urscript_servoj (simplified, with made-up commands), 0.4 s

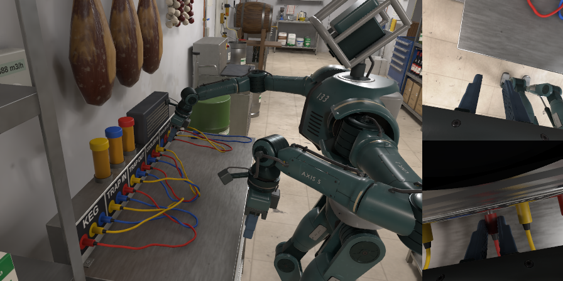R joints 84 31 -95 62 77 -61 35, 668 -232 66, 39 1 -92, 0 -100 -1, 16. L joints 97 103 -93 138 87 -87 36, 285 379 142, 14 0 -99, 1 -100 0, 32. Torso joints 439. Base. Camera 273 1003 647, 16 -90 -42, -98 -19 3
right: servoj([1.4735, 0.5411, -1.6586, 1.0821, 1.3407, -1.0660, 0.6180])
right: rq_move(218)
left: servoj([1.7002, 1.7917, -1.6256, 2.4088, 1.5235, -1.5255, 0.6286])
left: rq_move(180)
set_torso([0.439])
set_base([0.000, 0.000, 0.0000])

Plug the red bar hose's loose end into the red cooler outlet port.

right: servoj([1.4574, 0.4834, -1.6436, 0.9650, 1.3462, -1.0349, 0.5593])
right: rq_move(254)
left: servoj([1.6973, 1.7774, -1.6290, 2.3971, 1.5224, -1.5241, 0.6313])
set_base([0.000, 0.000, -0.0003])
